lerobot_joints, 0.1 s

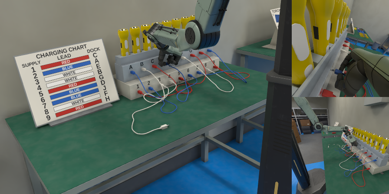R joints 22 19 69 -38 -67 101, 619 -339 118, 37 -11 -92, -28 -96 0, 0, tips 22 41 129, 25 68 131, 8 54 76, -13 52 67. Torso joints 828. Base. Camera -315 828 599, 63 -67 -40, -75 -66 -7
{"j1.pos": 22.0, "j2.pos": 19.2, "j3.pos": 68.8, "j4.pos": -38.2, "j5.pos": -66.8, "j6.pos": 101.0, "grip.pos": 0, "thumb_x.pos": 22.3, "thumb_y.pos": 41.3, "thumb_z.pos": 128.8, "index_x.pos": 25.1, "index_y.pos": 67.7, "index_z.pos": 131.1, "middle_x.pos": 8.0, "middle_y.pos": 54.0, "middle_z.pos": 76.2, "ring_x.pos": -13.5, "ring_y.pos": 51.9, "ring_z.pos": 67.4, "t1.pos": 827.9, "forward.pos": 0.0, "left.pos": 0.0, "turn_left.pos": 0.0}

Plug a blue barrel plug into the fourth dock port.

{"j1.pos": 22.0, "j2.pos": 19.6, "j3.pos": 68.2, "j4.pos": -38.3, "j5.pos": -66.7, "j6.pos": 101.1, "grip.pos": 0, "thumb_x.pos": 26.9, "thumb_y.pos": 62.4, "thumb_z.pos": 117.5, "index_x.pos": 28.5, "index_y.pos": 47.8, "index_z.pos": 118.3, "middle_x.pos": 8.0, "middle_y.pos": 53.3, "middle_z.pos": 76.7, "ring_x.pos": -13.4, "ring_y.pos": 52.0, "ring_z.pos": 67.4, "t1.pos": 827.9, "forward.pos": 0.1, "left.pos": 0.0, "turn_left.pos": 0.0}
